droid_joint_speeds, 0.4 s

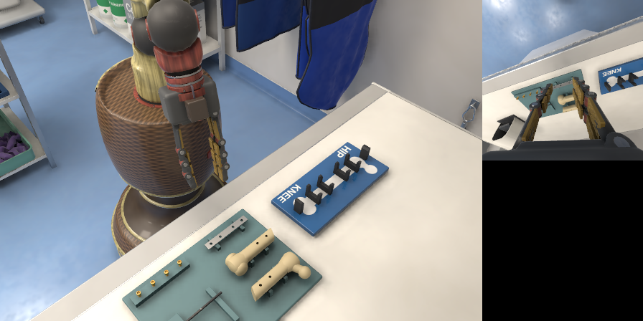R joints 45 -1 14 107 6 43 -13, 433 -375 132, 25 -16 -95, 58 81 2, 46. Torso joints 38. Base. Camera 757 -825 730, -34 61 -72, 88 48 0

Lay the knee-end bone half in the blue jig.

[0.04, 0.07, 0.04, -0.04, 0.63, -0.31, 1.28, 0.73, 0.000, 0.000, 0.000, 0.000]
